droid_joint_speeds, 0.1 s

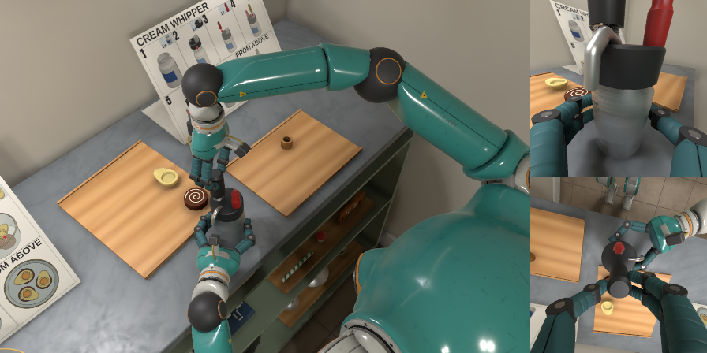R joints 142 15 -100 50 -48 89 130, 498 127 205, 0 0 -100, -33 94 0, 25, tips 0 -22 146, 12 20 147, -12 20 147. L joints 17 34 -1 129 -114 44 -114, 476 128 55, 65 -73 -19, -75 -67 0, 65, tips 0 44 145, 12 -38 146, -12 -38 146. Torso joints 435. Base. Camera -25 463 963, 47 -42 -78, -67 -74 -1

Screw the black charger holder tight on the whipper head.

[0.00, -0.01, -0.01, -0.01, 0.00, 0.01, 0.04, 0.77, 0.000, -0.014, 0.002, 0.000, 0.015, 0.001, 0.000, 0.015, 0.001, 0.00, 0.00, 0.00, 0.00, 0.00, 0.00, 0.00, 0.61, 0.000, 0.000, 0.000, 0.000, 0.000, 0.000, 0.000, 0.000, 0.000, 0.000, 0.000, 0.000, 0.00]
